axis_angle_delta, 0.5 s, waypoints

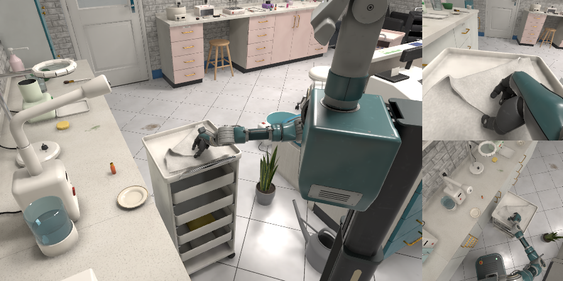R 547 -366 828, 50 20 -84, 50 -86 10, 22, tips 15 21 124, 15 73 125, 6 44 74, -10 41 66, -21 39 60. Camera 150 605 1610, 26 -78 -57, -95 -30 -1

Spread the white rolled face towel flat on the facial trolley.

position: 0.2 -0.3 -0.2; gripper: 1.1; thumb: 0.1 1.0 -0.2; index: 0.1 -0.9 -0.2; middle: 0.0 0.0 -0.3; ring: 0.0 0.0 -0.3; little: 0.0 0.0 -0.3
